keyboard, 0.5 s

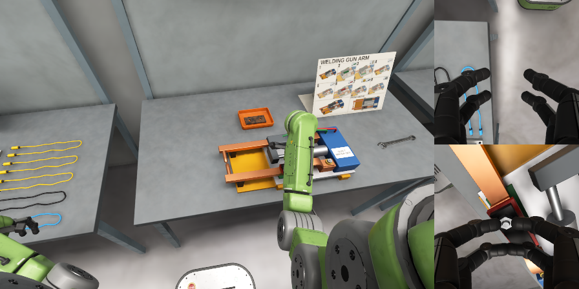R 297 722 402, 16 99 -5, 32 0 95, 11, tips 18 -14 131, 18 13 131, -18 6 128, -18 -5 127. L -566 661 114, 0 100 0, 16 0 -99, 45, tips 19 31 146, 18 -31 146, -18 -31 147, -18 31 146. Base. Head -9 54. Camera 826, 0 81 58, 100 0 0

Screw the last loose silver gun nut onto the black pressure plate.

R> a3 s5 e17 x11 index -1 0 -1
